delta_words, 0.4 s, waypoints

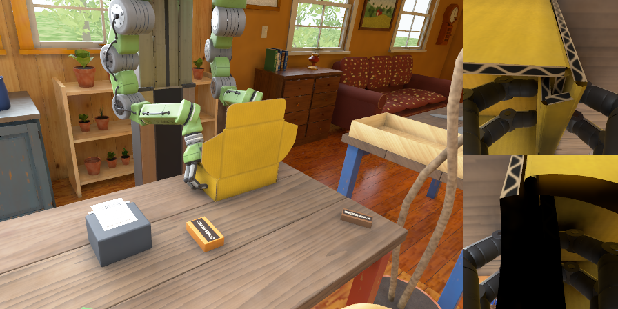R -45 525 875, 31 85 -42, 81 -1 58, 4, tips 20 -12 130, 18 9 130, -18 8 129, -18 -12 130. L 145 520 1027, 21 93 -29, 81 0 58, 6, tips 18 13 125, 18 -10 123, -18 -10 126, -18 12 126. Base. Camera 538, 3 41 91, 100 -7 0

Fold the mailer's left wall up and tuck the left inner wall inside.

R left 3 down 12 near 2 tipnear 3 tipright 2 close 4t499518487i500474479m500475478r500527479 L right 2 down 10 near 2 tipnear 11 tipright 8 close 6t500487494i500520489m500522484r500476483 B500500500
